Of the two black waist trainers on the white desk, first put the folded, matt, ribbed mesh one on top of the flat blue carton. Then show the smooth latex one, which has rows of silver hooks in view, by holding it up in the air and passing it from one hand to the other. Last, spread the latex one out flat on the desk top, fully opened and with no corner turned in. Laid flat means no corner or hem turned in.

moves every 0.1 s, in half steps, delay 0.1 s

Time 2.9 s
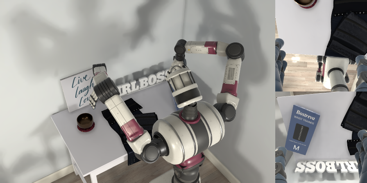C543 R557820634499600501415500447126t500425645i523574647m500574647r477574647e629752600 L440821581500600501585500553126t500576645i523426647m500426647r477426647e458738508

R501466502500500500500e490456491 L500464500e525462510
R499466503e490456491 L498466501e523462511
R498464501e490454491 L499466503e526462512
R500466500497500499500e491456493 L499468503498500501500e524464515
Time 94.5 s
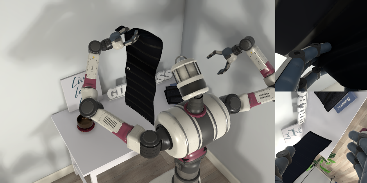C543 R611788623438576519561562451098t500441646i523557647m500557647r477557647e687791563 L490721603590490543466421552000t500506643i523508642m500490650r477512641e436772512

hold
hold
hold
hold
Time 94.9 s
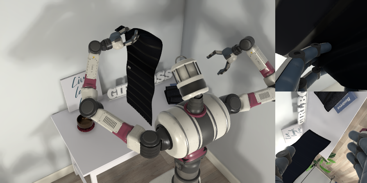C543 R611788623438576519561562451098t500441646i523557647m500557647r477557647e687791563 L490721603590490543466421552000t500506643i523508642m500490650r477512641e436772512

hold
hold
hold
hold
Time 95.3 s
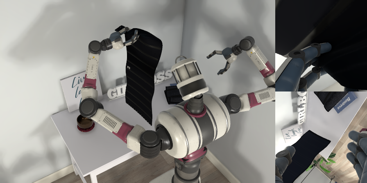C543 R611788623438576519561562451098t500441646i523557647m500557647r477557647e687791563 L490721603590490543466421552000t500506643i523508642m500490650r477512641e436772512

hold
hold
hold
hold
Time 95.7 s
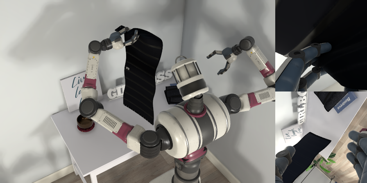C543 R611788623438576519561562451098t500441646i523557647m500557647r477557647e687791563 L490721603590490543466421552000t500506643i523508642m500490650r477512641e436772512

hold
hold
hold
hold
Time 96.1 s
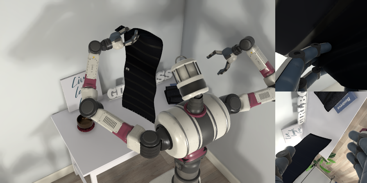C543 R611788623438576519561562451098t500441646i523557647m500557647r477557647e687791563 L490721603590490543466421552000t500506643i523508642m500490650r477512641e436772512

hold
hold
hold
hold
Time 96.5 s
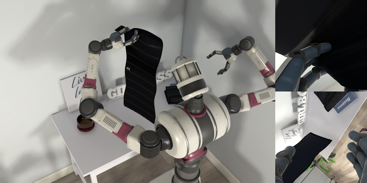C543 R611788623438576519561562451098t500441646i523557647m500557647r477557647e687791563 L490721603590490543466421552000t500506643i523508642m500490650r477512641e436772512

hold
hold
hold
hold
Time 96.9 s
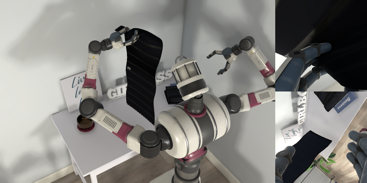C543 R611788623438576519561562451098t500441646i523557647m500557647r477557647e687791563 L490721603590490543466421552000t500506643i523508642m500490650r477512641e436772512

hold
hold
hold
hold
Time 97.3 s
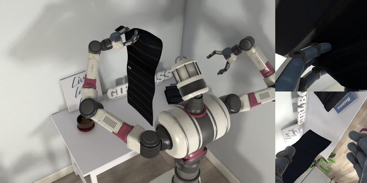C543 R611788623438576519561562451098t500441646i523557647m500557647r477557647e687791563 L490721603590490543466421552000t500506643i523508642m500490650r477512641e436772512

hold
hold
hold
hold
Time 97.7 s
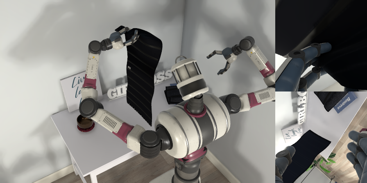C543 R611788623438576519561562451098t500441646i523557647m500557647r477557647e687791563 L490721603590490543466421552000t500506643i523508642m500490650r477512641e436772512

hold
hold
hold
hold
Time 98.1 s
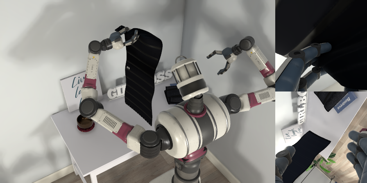C543 R611788623438576519561562451098t500441646i523557647m500557647r477557647e687791563 L490721603590490543466421552000t500506643i523508642m500490650r477512641e436772512

hold
hold
hold
hold
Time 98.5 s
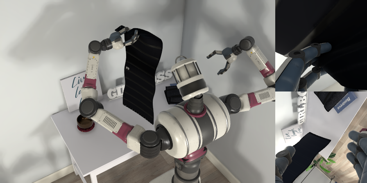C543 R611788623438576519561562451098t500441646i523557647m500557647r477557647e687791563 L490721603590490543466421552000t500506643i523508642m500490650r477512641e436772512

hold
hold
hold
hold
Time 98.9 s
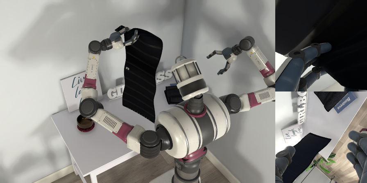C543 R611788623438576519561562451098t500441646i523557647m500557647r477557647e687791563 L490721603590490543466421552000t500506643i523508642m500490650r477512641e436772512

hold
hold
hold
hold
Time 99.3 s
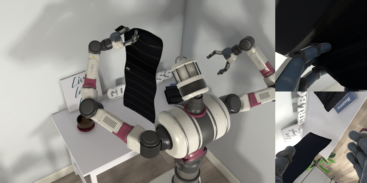C543 R611788623438576519561562451098t500441646i523557647m500557647r477557647e687791563 L490721603590490543466421552000t500506643i523508642m500490650r477512641e436772512

hold
hold
hold
hold
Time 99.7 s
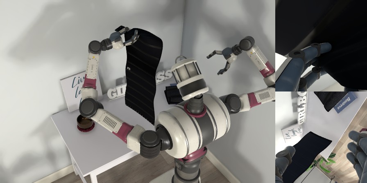C543 R611788623438576519561562451098t500441646i523557647m500557647r477557647e687791563 L490721603590490543466421552000t500506643i523508642m500490650r477512641e436772512

hold
hold
hold
hold
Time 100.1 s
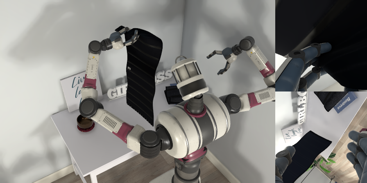C543 R611788623438576519561562451098t500441646i523557647m500557647r477557647e687791563 L490721603590490543466421552000t500506643i523508642m500490650r477512641e436772512

hold
hold
hold
hold
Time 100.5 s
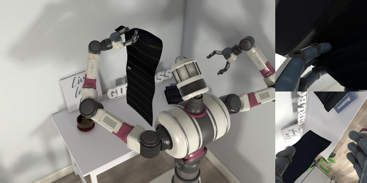C543 R611788623438576519561562451098t500441646i523557647m500557647r477557647e687791563 L490721603590490543466421552000t500506643i523508642m500490650r477512641e436772512

hold
hold
hold
hold
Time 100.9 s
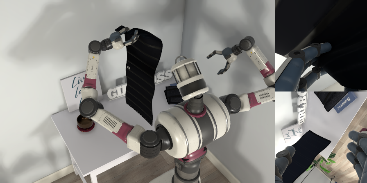C543 R611788623438576519561562451098t500441646i523557647m500557647r477557647e687791563 L490721603590490543466421552000t500506643i523508642m500490650r477512641e436772512

hold
hold
hold
hold
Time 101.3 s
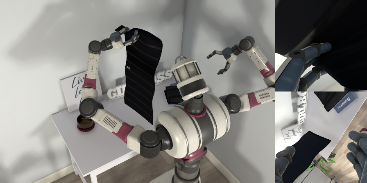C543 R611788623438576519561562451098t500441646i523557647m500557647r477557647e687791563 L490721603590490543466421552000t500506643i523508642m500490650r477512641e436772512

hold
hold
hold
hold
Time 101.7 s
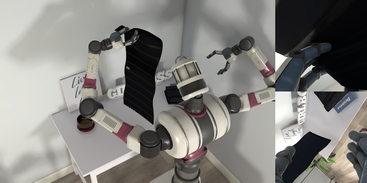C543 R611788623438576519561562451098t500441646i523557647m500557647r477557647e687791563 L490721603590490543466421552000t500506643i523508642m500490650r477512641e436772512

hold
hold
hold
hold
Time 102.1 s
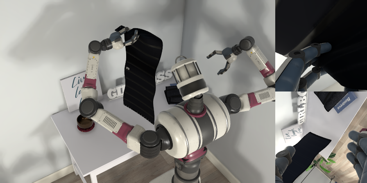C543 R611788623438576519561562451098t500441646i523557647m500557647r477557647e687791563 L490721603590490543466421552000t500506643i523508642m500490650r477512641e436772512

hold
hold
hold
hold
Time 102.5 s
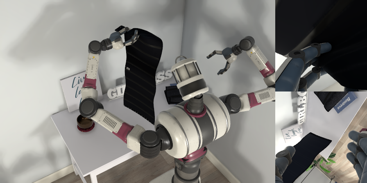C543 R611788623438576519561562451098t500441646i523557647m500557647r477557647e687791563 L490721603590490543466421552000t500506643i523508642m500490650r477512641e436772512

hold
hold
hold
hold
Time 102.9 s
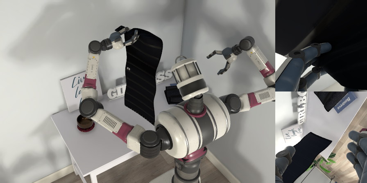C543 R611788623438576519561562451098t500441646i523557647m500557647r477557647e687791563 L490721603590490543466421552000t500506643i523508642m500490650r477512641e436772512

hold
hold
hold
hold
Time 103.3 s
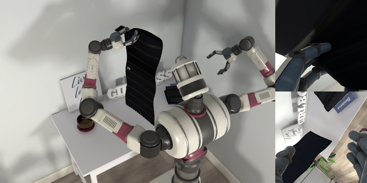C543 R611788623438576519561562451098t500441646i523557647m500557647r477557647e687791563 L490721603590490543466421552000t500506643i523508642m500490650r477512641e436772512

hold
hold
hold
hold
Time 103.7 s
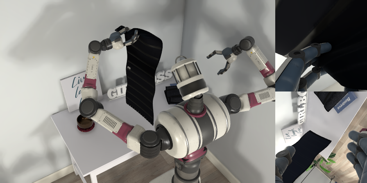C543 R611788623438576519561562451098t500441646i523557647m500557647r477557647e687791563 L490721603590490543466421552000t500506643i523508642m500490650r477512641e436772512

hold
hold
hold
hold
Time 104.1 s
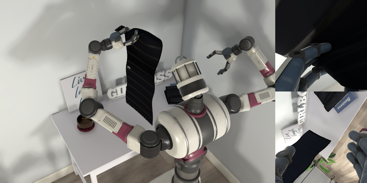C543 R611788623438576519561562451098t500441646i523557647m500557647r477557647e687791563 L490721603590490543466421552000t500506643i523508642m500490650r477512641e436772512

hold
hold
hold
hold
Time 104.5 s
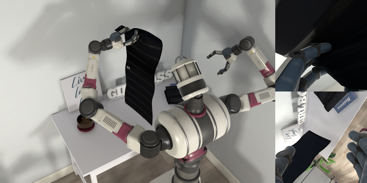C543 R611788623438576519561562451098t500441646i523557647m500557647r477557647e687791563 L490721603590490543466421552000t500506643i523508642m500490650r477512641e436772512

hold
hold
L520498510497500499500
L540498522497502499500
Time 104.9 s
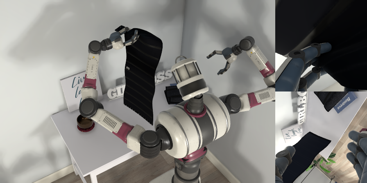C543 R611788623438576519561562451098t500441646i523557647m500557647r477557647e687791563 L490721603590490543466421552000t500506643i523508642m500490650r477512641e436772512

L548500527497504499500
L546500528497504497500
L543498525497502497500
L547500525497502499500
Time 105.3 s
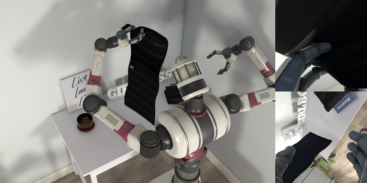C543 R611788623438576519561562451098t500441646i523557647m500557647r477557647e687791563 L499721608591490541467423554000t500506643i523508642m500490650r477512641e441771518

L556508531497504499500
L564516536495504498500
L573528542495502498500
L578536544497502497500
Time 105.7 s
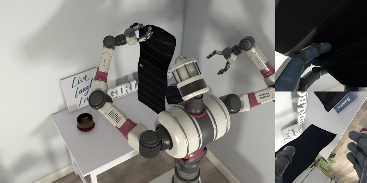C543 R611788623438577519561562451098t500441646i523557647m500557647r477557647e687791563 L511723615592490539468425558000t500506643i523508642m500490650r477512641e447770525

L574544541497504499500
L562552535496504501500
L524566513497502503500
L487578492498500507500
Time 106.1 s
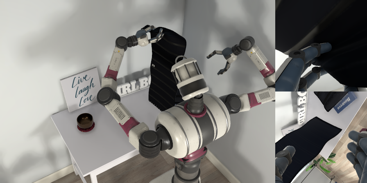C543 R611788623438577519561562451098t500441646i523557647m500557647r477557647e687791563 L525731622593491536469426560000t500506643i523508642m500490650r477512641e457774533

L465586481498500511500
L465586479498502511500
L461582474498504511500e462530467
L452572468500504511500
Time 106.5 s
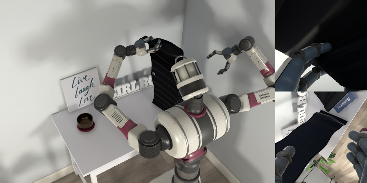C543 R611788623438576519561562451098t500441646i523557647m500557647r477557647e687791563 L522750621593498536474426562000t500506643i523508642m500490650r477512641e451783528

L440562462500506513500
L434558458500506513500
L434554458500506513500
L434554458500506513500
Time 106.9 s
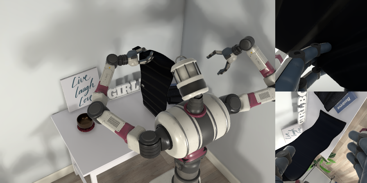C543 R611788623438576519561562451098t500441646i523557647m500557647r477557647e687791563 L510765613594506533483424563000t500506643i523508642m500490650r477512641e442788520

L434554458502506512500
L434556460502506512500
L436558459500506513500
L437564461501508515500
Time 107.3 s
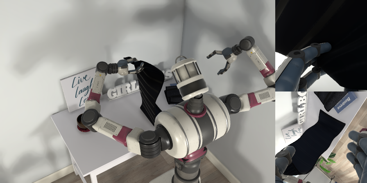C543 R611788623438576519561562451098t500441646i523557647m500557647r477557647e687791563 L496777604594514530492422562000t500506643i523508643m500490650r477512640e436792510

L440568462503510514500
L442570464505510513500
L444572463505510515500
L444574463504510516500
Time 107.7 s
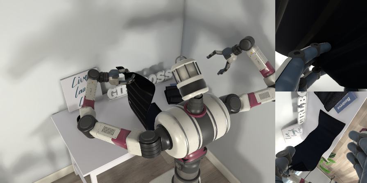C543 R611788623438576519561562451098t500441646i523557647m500557647r477557647e687791563 L483792595594523525503421561000t500506643i523507643m500490650r477512640e432796503

L444574463503510514500
L445574465505510513500
L445574465505508515500
L444572463504508516500
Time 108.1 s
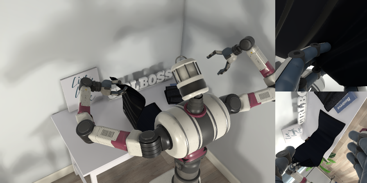C543 R611788623438576519561562451098t500441646i523557647m500557647r477557647e687791563 L470808587593532519515420558000t500506643i523507643m500490650r477512640e430799498

L444574463504510516500
L445574465505510515500
L445574465505510515500
L446574462503510514500
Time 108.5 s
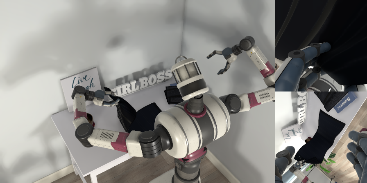C543 R611788623438576519561562451098t500441646i523557647m500557647r477557647e687791563 L458825579590541515527420554000t500506643i523507643m500490650r477512640e429801494

L446574462503510514500i500505497
L445572465505508515500
L445574465505508515500
L444574463504510516500
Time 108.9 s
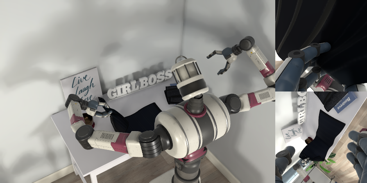C543 R611788623438576519561562451098t500441646i523557647m500557647r477557647e687791563 L446841571586549510539422549000t500506643i523507643m500490650r477512640e430804493

L445574465504510516500
L450568467504508516500
L468542477
L488514491501502504500
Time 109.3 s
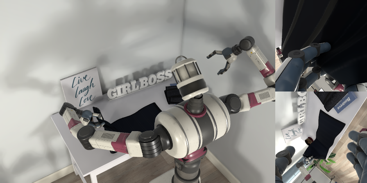C543 R611788623438576519561562451098t500441646i523557647m500557647r477557647e687791563 L435857563581558506550425544000t500505643i523507643m500490650r477512640e431806495

hold
hold
hold
hold
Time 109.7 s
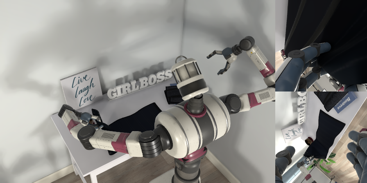C543 R611788623438576519561562451098t500441646i523557647m500557647r477557647e687791563 L433859562580559506551426544000t500505643i523507643m500490650r477512640e431806495

L500500500
hold
hold
hold
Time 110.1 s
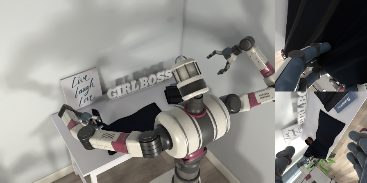C543 R611788623438576519561562451098t500441646i523557647m500557647r477557647e687791563 L433859562580559506551426544000t500505643i523507643m500490650r477512640e431806495

L489504493492504513500
L479508484482506528500
L476508481480506533500
L475510479480506533500
